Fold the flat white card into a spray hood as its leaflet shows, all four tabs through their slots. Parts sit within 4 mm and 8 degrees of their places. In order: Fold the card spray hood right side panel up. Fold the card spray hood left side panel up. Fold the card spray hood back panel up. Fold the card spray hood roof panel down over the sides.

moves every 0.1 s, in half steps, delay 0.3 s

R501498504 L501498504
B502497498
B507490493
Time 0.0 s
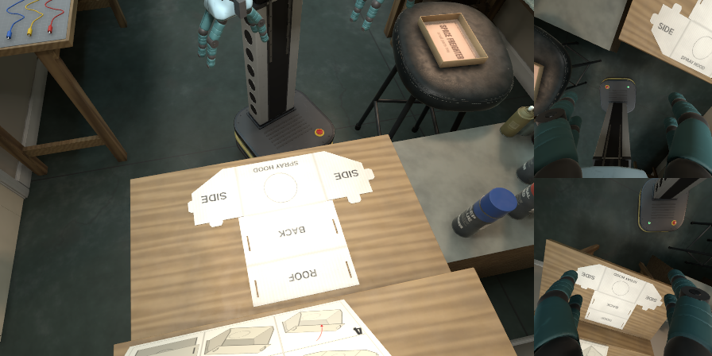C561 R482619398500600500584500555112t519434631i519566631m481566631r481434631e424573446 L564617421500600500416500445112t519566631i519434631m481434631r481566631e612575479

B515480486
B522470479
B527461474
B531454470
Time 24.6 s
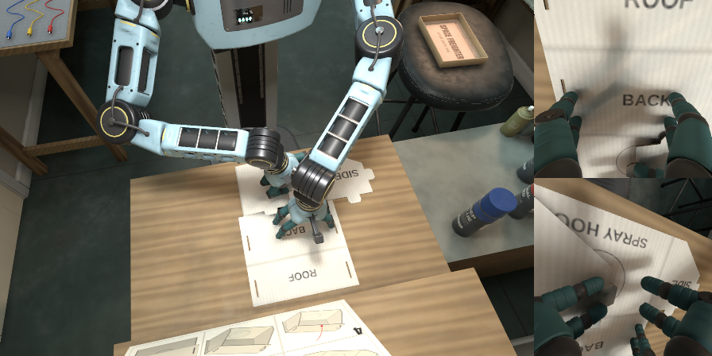C561 R515692355534593515584463540039t519472612i519527612m481527612r481473612e423643366 L520695327500600500402500482112t519566631i519434631m481434631r481566631e556618391

R455432489498520508500r500502499
R448438486499520510500r500503498 Lm500506502
R440444484499518510500
R434454484499518510500
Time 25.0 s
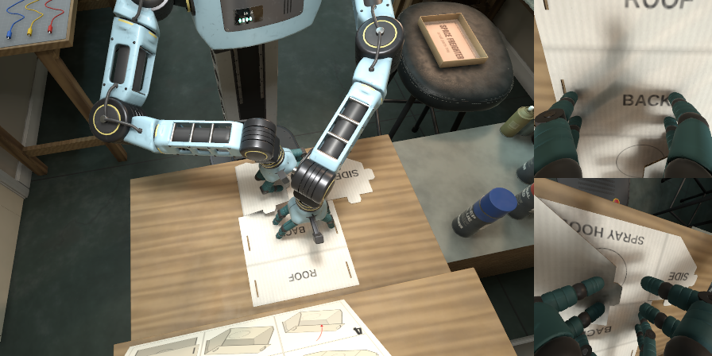C561 R510683354531594511589467532039t519472612i519527612m481527612r481470614e419640365 L520695327500600500402500482112t519566631i519434631m481434631r481566631e556618390

R428464483499516510500 Lr500495501
R424482483499514510500
R420498482499510510500
R419510484499506510500
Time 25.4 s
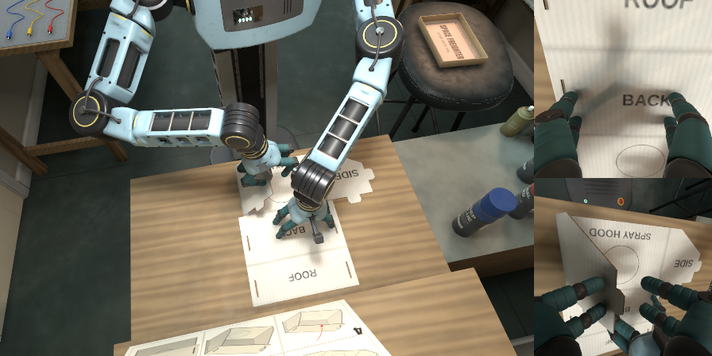C561 R499675351527596506593472522039t519472612i519527612m481527612r481472612e411635366 L520695327500600500402500482112t519566631i519434631m481434631r481566631e556618390

R421512485500504508500
R433510488498502506500
R448506491499502504500 Li500504502r500496502
R470502495
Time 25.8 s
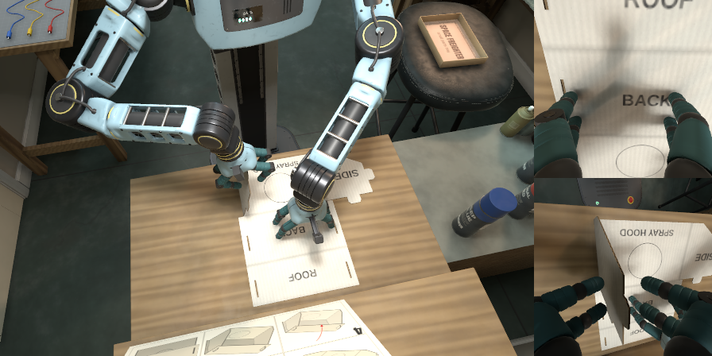C561 R484675348523597504596477518039t519472612i519527612m481527612r481472612e400631370 L520696327500600500402500482112t519566631i519434631m481434631r481566631e556618390

hold
R498500499 Li500504502
hold
hold
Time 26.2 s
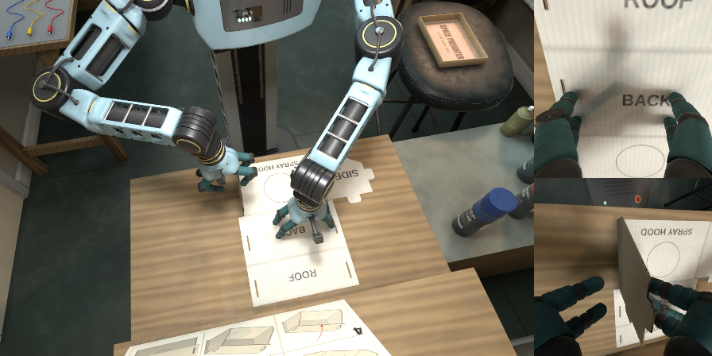C561 R477676346521598503596478517039t519472612i519527612m481527612r481472612e395628373 L520695327500600500402500482112t519566631i519434631m481434631r481566631e556618391

Lr500496502
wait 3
R500500500 Lm500507503
R498500499
hold
Li500504501
R500500500 Lm500507502
hold
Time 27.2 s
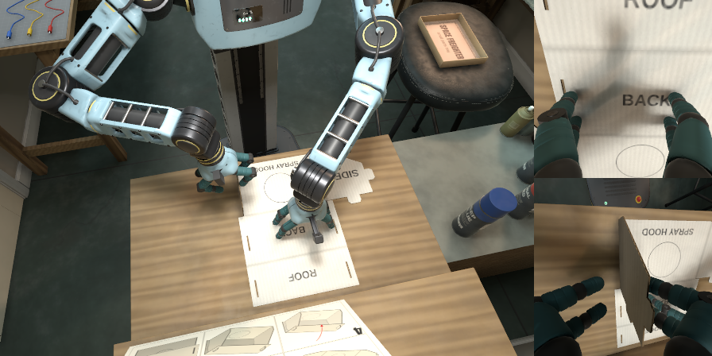C561 R477676346521598504596479517039t519472612i519527612m481527612r481472612e395628373 L520695327500600500402500482112t519566631i519434631m481434631r481566631e556618390

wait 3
Lr500496501
hold
hold
R510500503t500489511i500514514m500514514r500486514 L505482506t500488500i500513500m500514500r500487500
R520500497499500502500t500477519i500525519m500525519r500475519 L510454509m500513500
R533496468499500504500t500464516i500537516m500536516r500464516 L526442518499500502500t500489500i500511500m500511500r500489500
R542492435498500506500t500473508m500528508e563508456 L543448532t500490499i500510499m500510499r500490499
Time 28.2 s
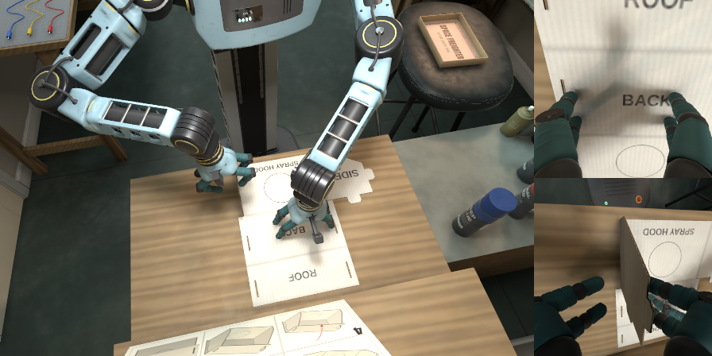C561 R477676346521598504596479517039t519472613i519527612m481528612r481472613e395628373 L520695327500600500402500482112t519566631i519434631m481434631r481566631e556618390

R545488407498500506500 L563470546t500489498i500511498m500511497r500489498
R542488396498500508500 L578488554501500502500t500489493i500511494m500511493r500489494
R545494399497500511500 L585498559501500504500t500485485i500513487m500514486r500487487
R554504412496500513500 L586502561t500484483i500516483m500516483r500484483
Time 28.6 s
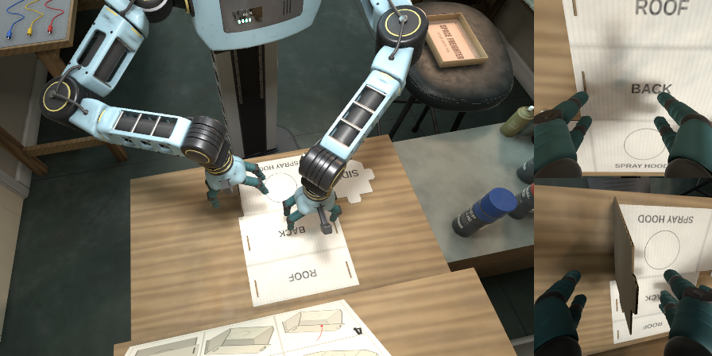C561 R482676339519598504597481517111t519436631i519563631m481563631r481437631e401630369 L525687330500600499402499482084t519550631i519450631m481450631r481550631e565612391

R571522438494500519500 L586502561499500504500t500490490i500511489m500511490r500489489
R585542461492500521500 L586504561t500493498i500515495m500514495r500485495
R583562481492500519500 L588504562501500502500t500498498i500503496m500503496r500497496
R566574488494500515500 L588504562501500502500t500494497i500508497m500508497r500492497
